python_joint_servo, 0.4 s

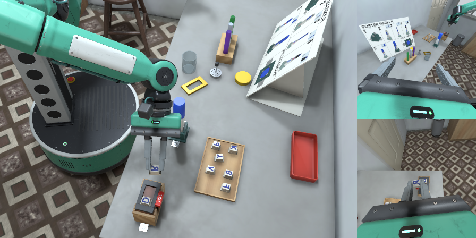R joints 9 128 -34 111 -104 73 116, 355 -744 215, -11 -69 -72, -99 16 0, 20. L joints 63 36 -26 113 -83 78 -12, 550 97 365, 22 -87 -45, -97 -23 -4, 110. Torso joints 547. Base. Camera 362 -1108 931, 7 56 -83, 99 -11 1
right.servo_j([0.149, 2.237, -0.585, 1.941, -1.816, 1.271, 2.032])
right.gripper.move(0.020)
left.servo_j([1.106, 0.629, -0.461, 1.975, -1.453, 1.359, -0.202])
left.gripper.move(0.110)
torso.move(0.547)
base.move(0.000, 0.000, 0.000)

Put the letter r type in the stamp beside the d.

right.servo_j([0.043, 2.129, -0.599, 1.918, -1.856, 1.331, 2.257])
right.gripper.move(0.009)
